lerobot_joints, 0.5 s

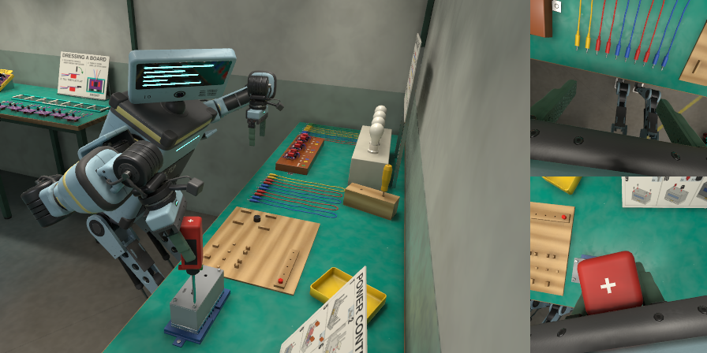R joints 151 81 -91 81 99 -96 -18, 492 -573 245, 39 15 -91, 35 -94 0, 42. L joints 143 51 -80 126 118 -103 79, 364 208 211, 1 0 -100, 0 -100 0, 110. Torso joints 366. Base. Camera 832 -1155 732, -27 86 -43, 95 32 4
{"right_j1.pos": 150.6, "right_j2.pos": 80.8, "right_j3.pos": -91.2, "right_j4.pos": 81.3, "right_j5.pos": 98.6, "right_j6.pos": -96.0, "right_j7.pos": -17.6, "right_grip.pos": 38, "left_j1.pos": 142.6, "left_j2.pos": 51.3, "left_j3.pos": -79.8, "left_j4.pos": 126.2, "left_j5.pos": 118.0, "left_j6.pos": -103.3, "left_j7.pos": 79.5, "left_grip.pos": 100, "t1.pos": 366.5, "forward.pos": 0.0, "left.pos": 0.0, "turn_left.pos": 0.0}

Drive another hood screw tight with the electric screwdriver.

{"right_j1.pos": 152.4, "right_j2.pos": 87.0, "right_j3.pos": -87.9, "right_j4.pos": 90.3, "right_j5.pos": 96.9, "right_j6.pos": -99.7, "right_j7.pos": -9.9, "right_grip.pos": 18, "left_j1.pos": 142.5, "left_j2.pos": 51.4, "left_j3.pos": -79.8, "left_j4.pos": 126.2, "left_j5.pos": 118.0, "left_j6.pos": -103.3, "left_j7.pos": 79.4, "left_grip.pos": 100, "t1.pos": 366.5, "forward.pos": 0.0, "left.pos": 0.1, "turn_left.pos": 0.0}
